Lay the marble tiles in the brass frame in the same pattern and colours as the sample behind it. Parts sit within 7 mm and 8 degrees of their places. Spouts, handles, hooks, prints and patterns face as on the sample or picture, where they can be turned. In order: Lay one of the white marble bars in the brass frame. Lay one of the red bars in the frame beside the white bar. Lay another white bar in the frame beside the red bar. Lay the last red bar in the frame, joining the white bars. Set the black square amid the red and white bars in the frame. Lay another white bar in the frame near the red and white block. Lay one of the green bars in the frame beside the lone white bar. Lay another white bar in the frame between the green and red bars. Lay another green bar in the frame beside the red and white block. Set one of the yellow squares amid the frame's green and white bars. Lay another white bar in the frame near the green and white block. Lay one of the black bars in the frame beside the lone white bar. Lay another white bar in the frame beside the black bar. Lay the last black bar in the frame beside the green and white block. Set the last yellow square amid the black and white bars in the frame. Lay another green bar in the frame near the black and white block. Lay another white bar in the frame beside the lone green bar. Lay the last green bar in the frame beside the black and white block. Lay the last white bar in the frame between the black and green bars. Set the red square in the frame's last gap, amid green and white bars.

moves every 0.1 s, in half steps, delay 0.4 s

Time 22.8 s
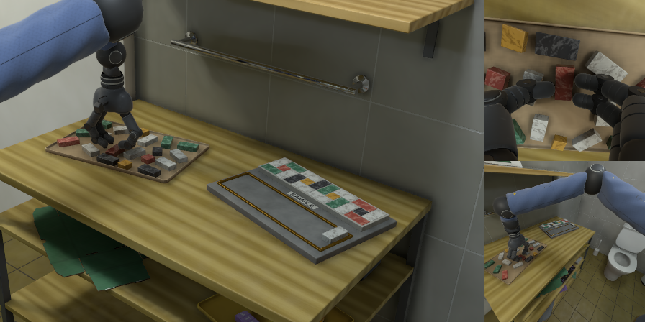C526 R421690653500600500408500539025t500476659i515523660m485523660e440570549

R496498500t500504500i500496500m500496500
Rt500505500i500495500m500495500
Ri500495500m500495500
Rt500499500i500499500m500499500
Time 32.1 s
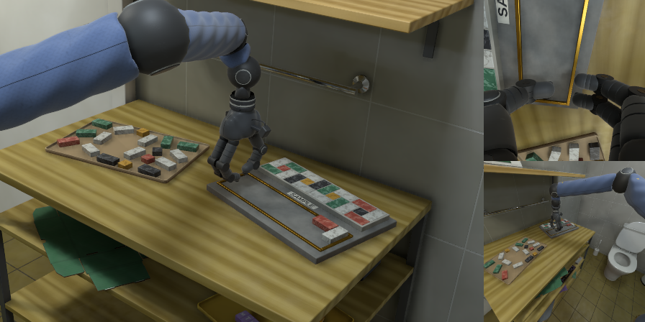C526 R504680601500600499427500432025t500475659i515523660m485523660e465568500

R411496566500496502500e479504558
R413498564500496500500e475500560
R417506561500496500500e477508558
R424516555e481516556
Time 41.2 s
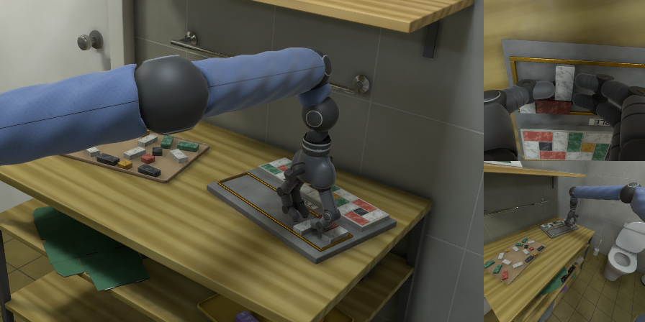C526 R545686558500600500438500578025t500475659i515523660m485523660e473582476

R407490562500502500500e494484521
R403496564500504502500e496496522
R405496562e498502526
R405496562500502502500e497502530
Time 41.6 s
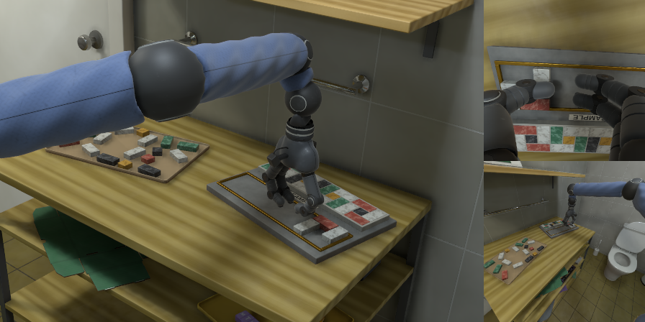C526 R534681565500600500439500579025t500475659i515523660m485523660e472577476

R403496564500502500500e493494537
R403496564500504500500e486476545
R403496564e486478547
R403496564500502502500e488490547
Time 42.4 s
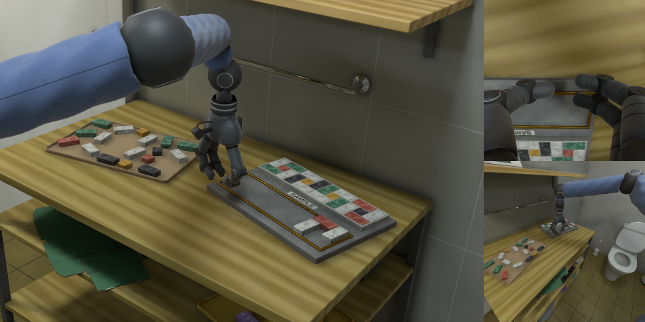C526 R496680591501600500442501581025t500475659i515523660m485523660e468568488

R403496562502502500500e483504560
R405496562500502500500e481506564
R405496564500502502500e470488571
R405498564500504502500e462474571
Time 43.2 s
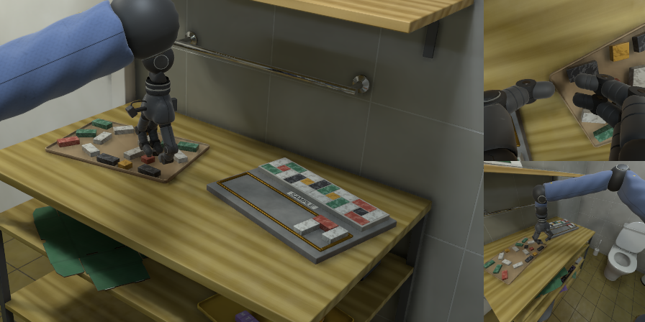C526 R453680621500600500446500584025t500475659i515523660m485523660e460566513

R405496564500502500500e460510572
R405496564502502500500e458510572
R405496562502502500500e456512572
R405498562500502500500e450512572
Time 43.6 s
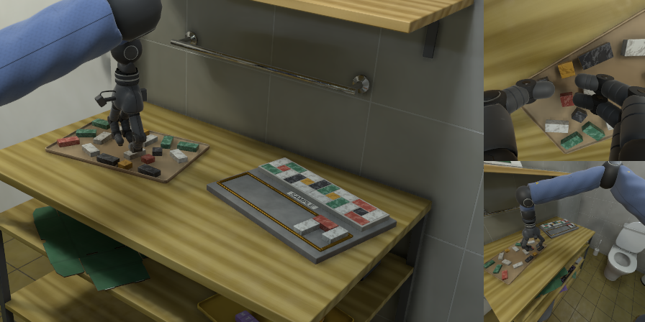C526 R432680634500600500448500585025t500475659i515523660m485523660e451563528

R405500562500504500500e446514573
R409508560e448518569
R420516555502502500500e453522562
R433522544502502500500e462526551
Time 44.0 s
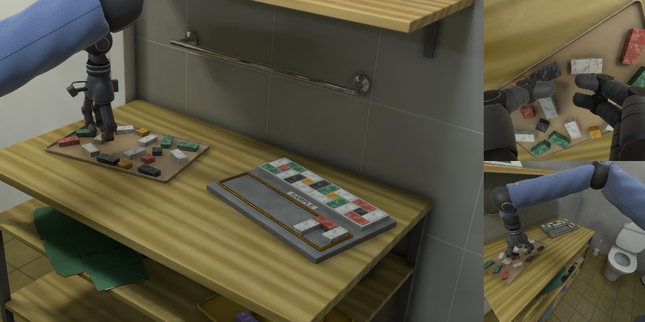C526 R411680648500600500449500586025t500475659i515523660m485523660e441564544

R449524532e469524541
R464520521500502502500
R479510514
R488504505502500500500
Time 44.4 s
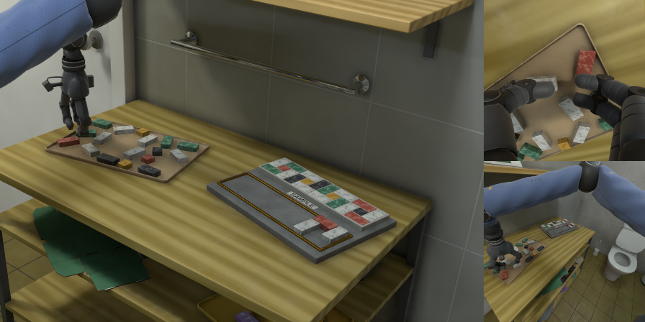C526 R393683661500600500451500587025t500475659i515523660m485523660e429566559

hold
hold
hold
hold
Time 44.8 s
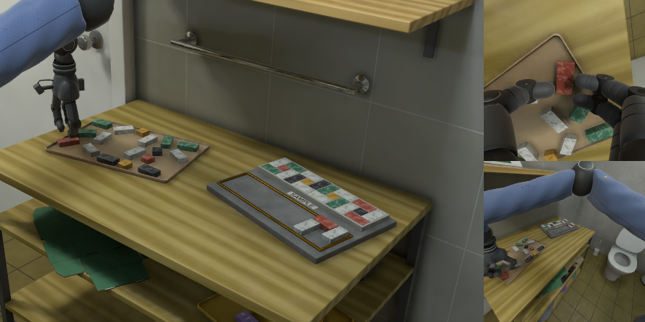C526 R387687665500600500452500588025t500475659i515523660m485523660e424570566

hold
R498500500
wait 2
R498498498
hold
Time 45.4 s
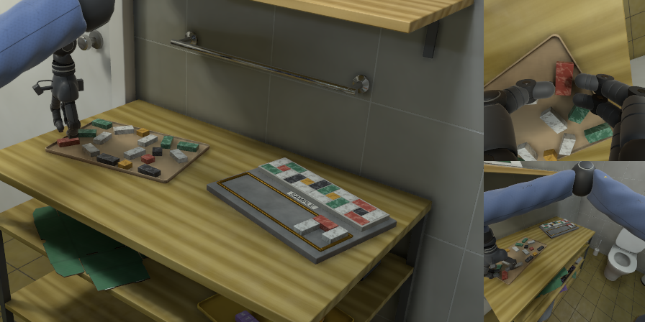C526 R386687665500600500452500588025t500475659i515523660m485523660e424570565

hold
R496506498
R496514498500502500500
R496516498
R496514498
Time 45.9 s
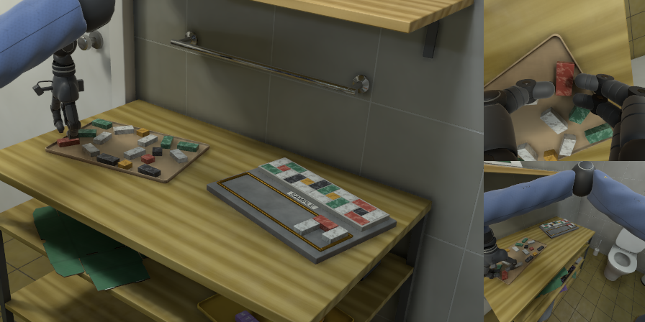C526 R387687665500600501452500588025t500475659i515523660m485523660e425570565

R496510498
R498506500
R498502500
hold
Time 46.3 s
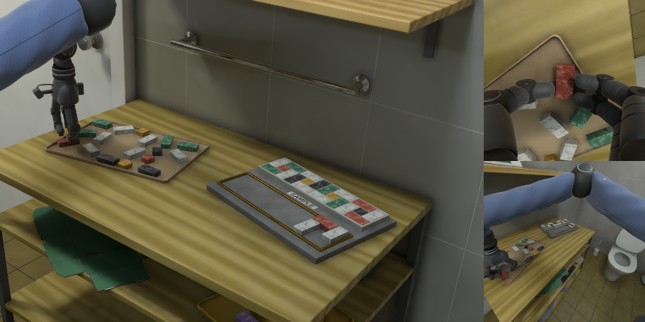C526 R386690665500600500453499588025t500475659i515523660m485523660e425572566

Rt500505500i500496500m500496500
Rt500506500i500495500m500495500
Ri500495500m500495500
Rt500499500i500499500m500499500
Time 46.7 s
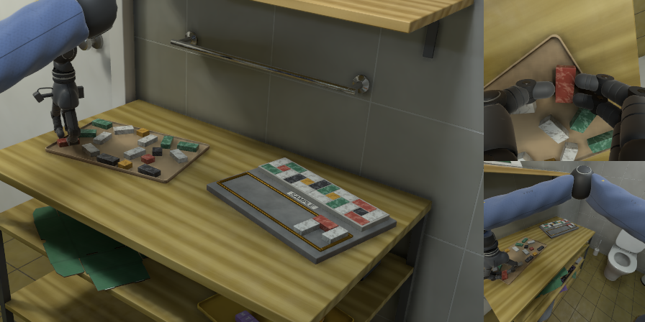C526 R386692664500600500453499588025t500475659i515523660m485523660e425573566

Rt500501498i500498498m500498498
Rt500502498i500497498m500497498
Rt500503498
hold
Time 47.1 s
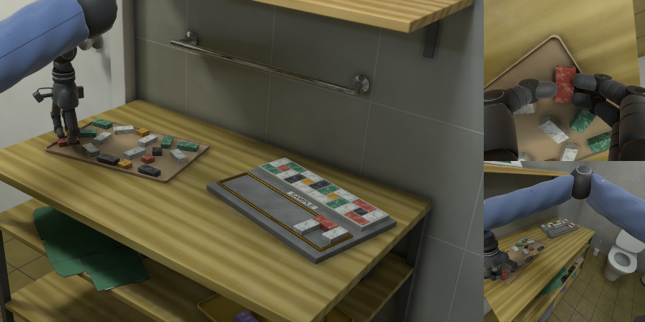C526 R386692664500600501453499588020t500478660i515521661m485521661e425573566

hold
R498496500
R498492500
R496488500
R496484500
R498480500
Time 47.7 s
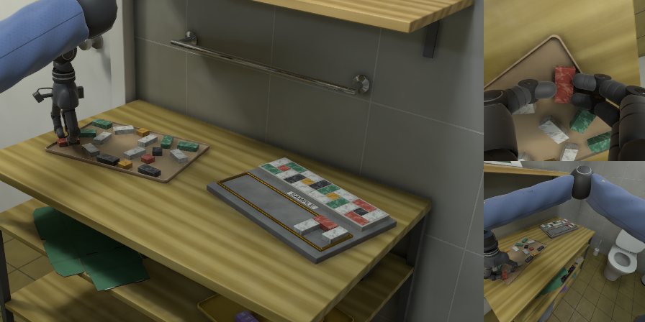C526 R386692664500600500453499588020t500478659i515520660m485520660e425573566

R500478498
R505474494500502500500
R513474487500506500500
R528474478498512500500e512478479
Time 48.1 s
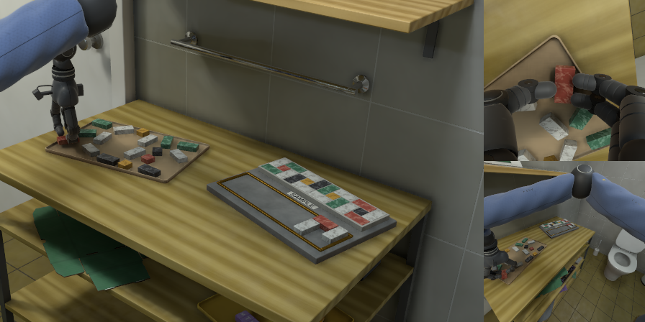C526 R386690665500600501453499588020t500478659i515520660m485520660e425573566

R543476466498516500500e513462469
R558478455500518498500e528464453
R568482446500518500500e543482444
R579484441500520500500
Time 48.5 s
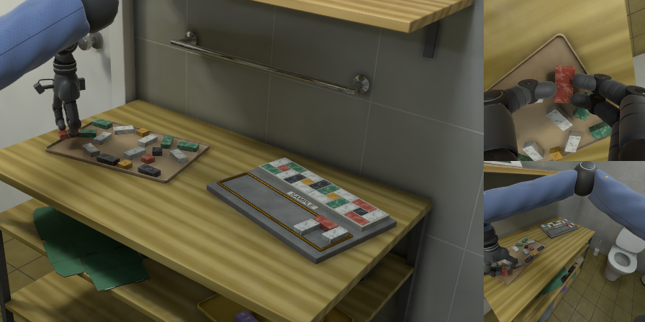C526 R389685663500600501455499590020t500478659i515520660m485520660e427570563

R585488437498522500500
R583492437498520500500
R581496437500520500500e549504436
R581498437500520498500e545504436
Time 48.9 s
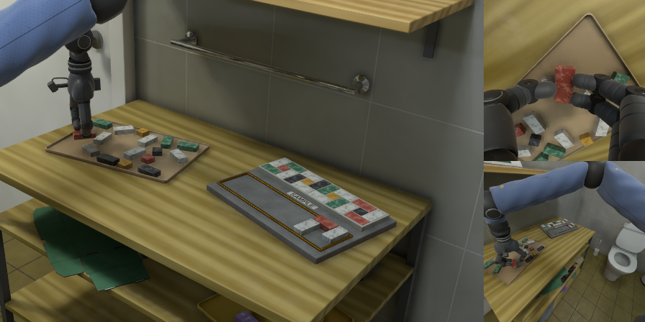C526 R403681653500600501468499595020t500478659i515520660m485520660e433563553

R583496437498520498500e543508436
R585496439498520500500e541508434
R585496439500520500500e537506435
R583496437500520500500e535508435
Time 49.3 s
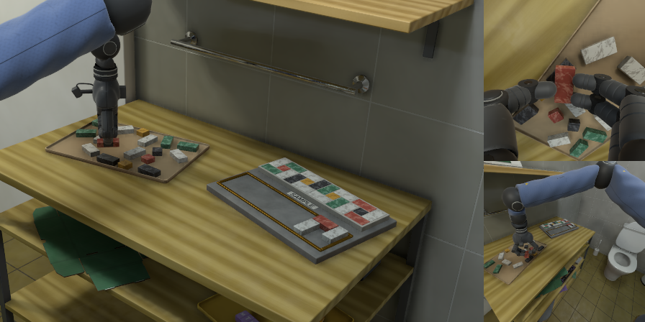C526 R422680639500600501484499599020t500478659i515520660m485520660e445563537

R583498435498520500500e533510435
R581498437498520498500e529512439
R583498437498520498500e527512440
R583496437500520498500e525512440
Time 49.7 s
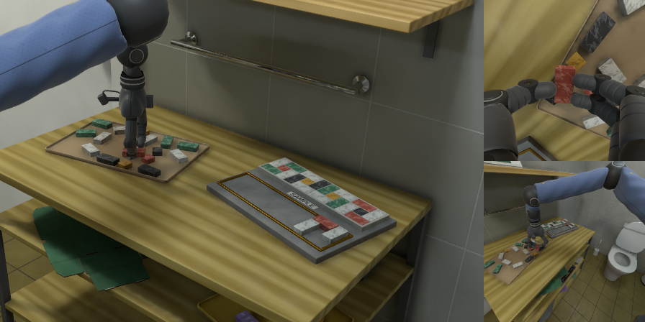C526 R438680627500600501497499600020t500478659i515520660m485520660e455563522

R583496437500520500500e523512440
R583496437500520500500e519512444
R585496439500522498500e518514448
R583496439498522498500e516514450
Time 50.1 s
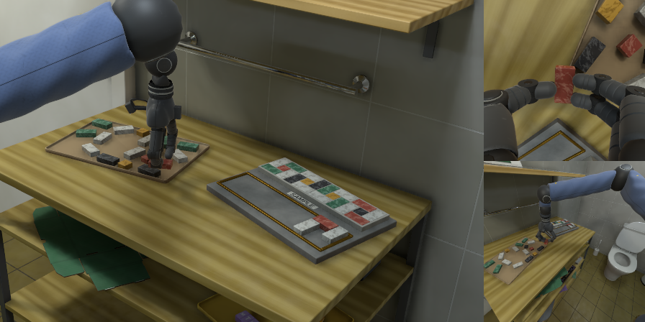C526 R457680613500600500512500599020t500478659i515520660m485520660e461565507

R583498437498520498500e514514453
R583498437500520498500e512512455
R583496437500520498500
R583496437500520500500
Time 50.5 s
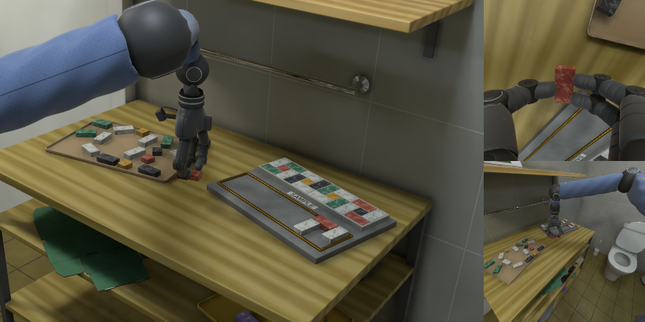C526 R479680598500600500529500596020t500478659i515520660m485520660e466567493

R583498437498520500500
R583498437498520498500e506510471
R583496439500520498500e504506476
R583494437500520498500
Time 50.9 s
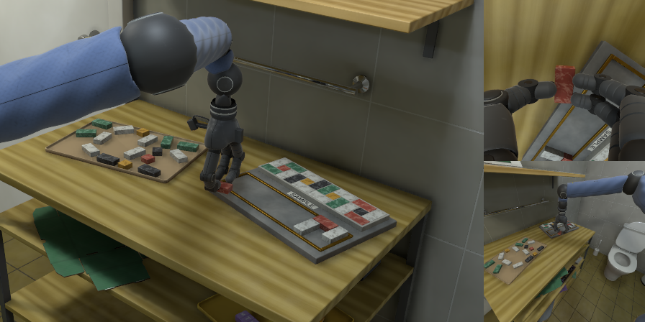C526 R498680584500600500544500590020t500478659i515520660m485520660e469569482

R583494437500520498500
R583496437498520498500
R583498439498520498500e504516496
R578496443500520498500e504514502
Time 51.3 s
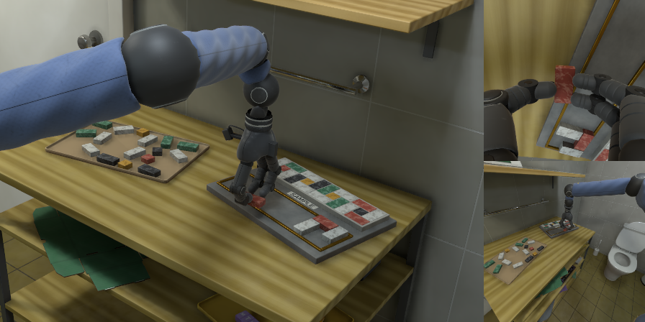C526 R517680571499600500557500582020t500478659i515520660m485520660e470571474

R570496448500520498500e504516504
R556502455498518498500e505520512
R541506466498516498500e505522512
R526508480500512498500e505520510
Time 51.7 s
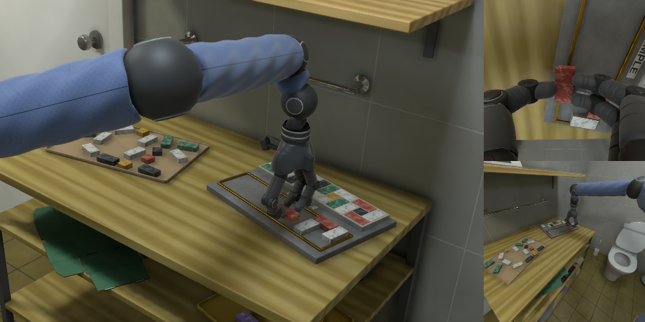C526 R536680557499600500569501573020t500478659i515520660m485520660e471574470

R515506487500506498500e503514510
R505504494
hold
R496496500
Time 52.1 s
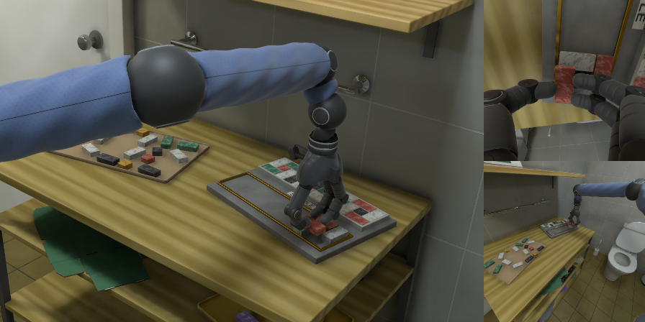C526 R548682548499600500578501563020t500478659i515520660m485520660e472577470

hold
hold
hold
hold
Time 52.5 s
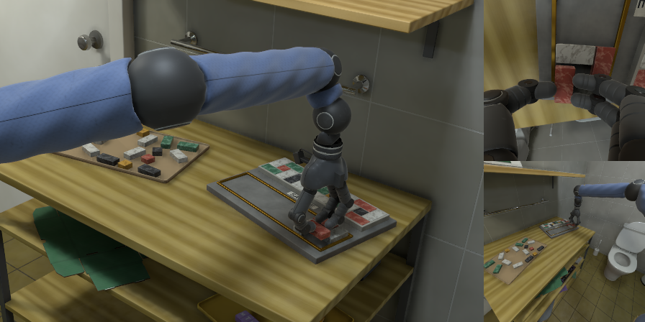C526 R549683547500600500579500562020t500478659i515520660m485520660e473578470

R496494502
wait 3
R498502496
R498510494
R498514496
R498512498
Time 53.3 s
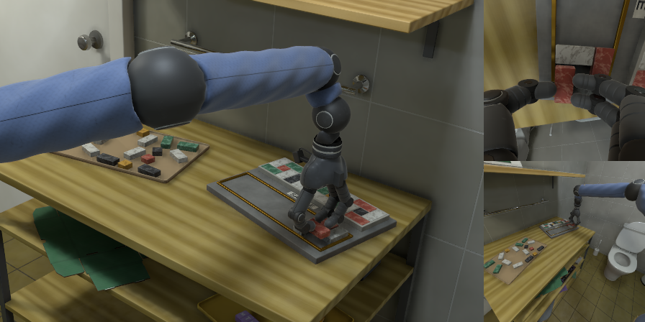C526 R549683548500600500579500562020t500478659i515520660m485520660e472578470

R498506498
R498502500i500498499m500498499
Rt500501500i500499500m500499500
Rt500499500i500501500m500501500
